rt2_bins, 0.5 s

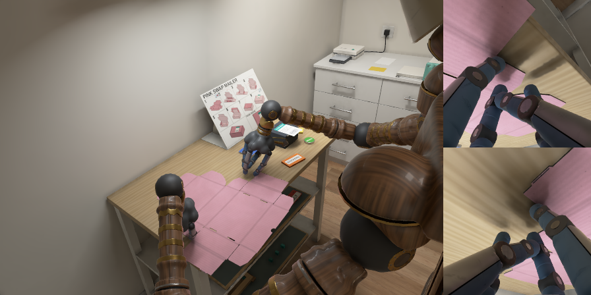R 718 -182 835, 24 20 -95, -2 98 20, 0, tips 0 27 160, 32 6 189, -1 35 190, -32 3 190. L 684 256 835, 23 -20 -95, 2 98 -20, 0, tips 0 -27 161, 31 -5 189, -1 -35 190, -32 -4 189. Base. Camera -8 702 1683, 60 -59 -54, -74 -67 -10

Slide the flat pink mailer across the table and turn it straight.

0 102 114 128 128 128 128 255 128 128 128 129 128 128 128 128 128 128 128 128 126 115 128 128 128 128 255 128 128 128 128 128 128 128 128 128 128 128 128 128 128 128
